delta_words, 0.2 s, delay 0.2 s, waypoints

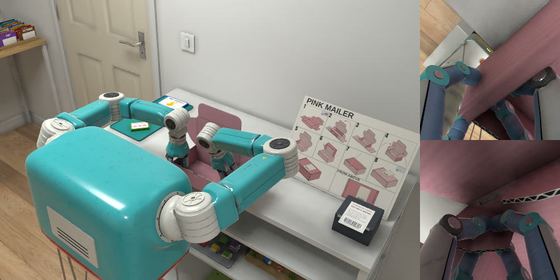R 83 933 1141, 36 92 18, -86 25 45, 0, tips 0 -7 121, 9 0 119, 0 6 122, -6 0 122. L -108 929 1175, -2 100 3, 59 -1 81, 19, tips 0 13 116, 20 0 119, 0 -19 119, -1 0 111. Base. Camera 968, 1 56 83, 100 -1 0

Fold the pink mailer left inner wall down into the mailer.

R left 3 down 15 near 3 tipnear 2 tipleft 1 close 1t500525481i474500477m500466466r535500467 L left 7 down 5 near 1 tipleft 1 close 19t500494497i474500485m500525484r502500498 B501500500
